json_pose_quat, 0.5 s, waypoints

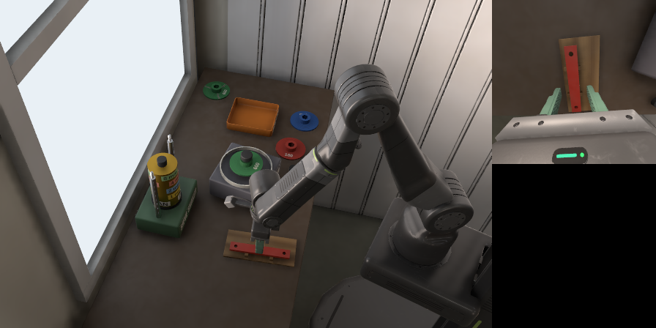R 436 200 73, 0 0 -100, 36 -93 0, 50. Camera 124 905 1250, 31 -59 -75, -87 -50 3
{"arm": {"position": [0.436, 0.200, 0.073], "rotation": [0.001, 0.983, 0.182, 0.000], "gripper": 0.050}}

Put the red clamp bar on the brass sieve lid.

{"arm": {"position": [0.435, 0.200, 0.030], "rotation": [0.001, 0.983, 0.181, 0.001]}}
